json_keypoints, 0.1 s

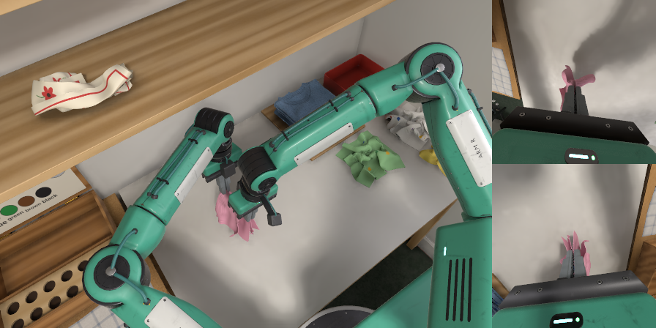R 492 105 157, 8 13 -99, -7 99 12, 3. L 597 118 158, -18 11 -98, 8 -99 -12, 2. Base. Camera 134 279 938, 52 -26 -81, -53 -84 -7
{"right": {"points": [482.6, 89.6, 275.6, 492.5, 93.9, 155.5, 490.9, 116.6, 158.4]}, "left": {"points": [618.9, 104.7, 275.4, 597.7, 106.6, 156.8, 595.9, 128.6, 159.6]}, "base": [0.0, 0.0, 0.000]}

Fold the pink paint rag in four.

{"right": {"points": [482.8, 51.3, 254.1, 491.2, 72.9, 135.9, 489.7, 92.9, 141.3]}, "left": {"points": [619.6, 66.9, 254.0, 597.1, 85.4, 137.1, 595.4, 105.2, 142.4]}}
